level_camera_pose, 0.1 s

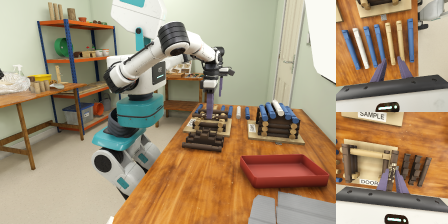R 186 306 944, 0 100 1, -31 1 -95, 23. L 297 297 1336, 0 100 0, -95 0 31, 40. Base. Camera 404, -1 29 96, 100 2 0
R546577486500600501469501405023 L574574584500600500405500531040 B500500500

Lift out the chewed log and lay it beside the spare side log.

R544576474500600500469500405018
